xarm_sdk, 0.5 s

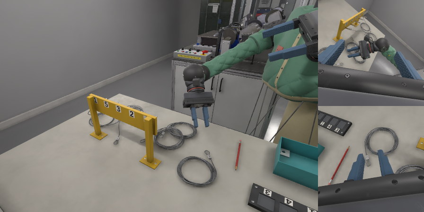R 688 451 125, -6 76 -64, 100 7 0, 30. L 540 491 415, 84 -37 -39, -25 -91 32, 110. Camera 846 990 512, 0 -87 -50, -100 1 -1
right.set_servo_cartesian([688.3, 451.4, 125.2, 179.9, -50.0, 94.3])
right.set_gripper_position(234)
left.set_servo_cartesian([539.9, 491.3, 414.5, 140.6, -59.7, 19.8])
left.set_gripper_position(850)

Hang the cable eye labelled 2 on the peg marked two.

right.set_servo_cartesian([655.8, 480.5, 71.6, 180.0, -50.0, 95.1])
left.set_servo_cartesian([540.0, 491.1, 414.5, 140.7, -59.8, 19.7])
